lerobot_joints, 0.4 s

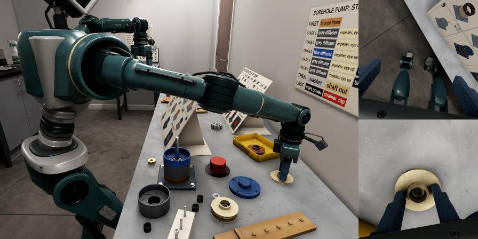R joints 74 66 -94 49 -83 72 -131, 452 -612 23, -1 0 -100, -92 -39 1, 41. L joints 116 33 -98 107 -67 90 -108, 404 101 280, 0 0 -100, 0 -100 0, 110. Torso joints 408. Base. Camera -236 -796 457, 66 65 -37, 71 -71 1
{"right_j1.pos": 74.2, "right_j2.pos": 66.0, "right_j3.pos": -94.1, "right_j4.pos": 48.8, "right_j5.pos": -82.7, "right_j6.pos": 72.3, "right_j7.pos": -131.2, "right_grip.pos": 37, "left_j1.pos": 116.2, "left_j2.pos": 33.0, "left_j3.pos": -98.1, "left_j4.pos": 106.6, "left_j5.pos": -67.3, "left_j6.pos": 90.0, "left_j7.pos": -107.8, "left_grip.pos": 100, "t1.pos": 408.3, "forward.pos": 0.0, "left.pos": 0.0, "turn_left.pos": 0.0}

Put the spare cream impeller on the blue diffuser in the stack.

{"right_j1.pos": 74.1, "right_j2.pos": 65.9, "right_j3.pos": -94.1, "right_j4.pos": 48.8, "right_j5.pos": -82.7, "right_j6.pos": 72.2, "right_j7.pos": -131.3, "right_grip.pos": 26, "left_j1.pos": 116.2, "left_j2.pos": 33.0, "left_j3.pos": -98.1, "left_j4.pos": 106.6, "left_j5.pos": -67.3, "left_j6.pos": 90.0, "left_j7.pos": -107.8, "left_grip.pos": 100, "t1.pos": 408.3, "forward.pos": 0.0, "left.pos": 0.2, "turn_left.pos": 0.0}
